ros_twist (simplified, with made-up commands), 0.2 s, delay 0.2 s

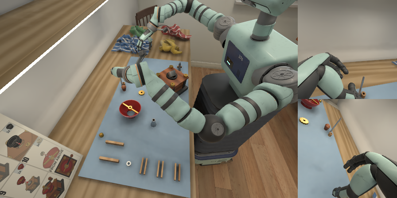R 543 -265 120, 0 0 -100, 94 35 0, 47, tips 13 9 105, 21 70 106, 6 69 106. L 666 25 181, -9 -76 -65, -99 13 -1, 14, tips 14 -18 90, 15 -54 91, 5 -37 62. Camera 598 555 594, -6 -65 -76, -100 9 0

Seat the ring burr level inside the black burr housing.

right_twist: {linear: {x: 0.040, y: -0.086, z: -0.012}, angular: {x: -0.03, y: -0.02, z: -0.13}}
right_gripper: {position: 0.047}
right_thumb: {thumb_x: 0.000, thumb_y: 0.000, thumb_z: 0.000}
right_index: {index_x: 0.000, index_y: 0.000, index_z: 0.000}
right_middle: {middle_x: 0.000, middle_y: 0.000, middle_z: 0.000}
left_twist: {linear: {x: 0.049, y: -0.156, z: -0.097}, angular: {x: -0.46, y: 0.05, z: 0.00}}
left_gripper: {position: 0.011}
left_thumb: {thumb_x: -0.004, thumb_y: 0.005, thumb_z: -0.003}
left_index: {index_x: -0.001, index_y: 0.017, index_z: -0.006}
left_middle: {middle_x: 0.001, middle_y: 0.000, middle_z: -0.006}
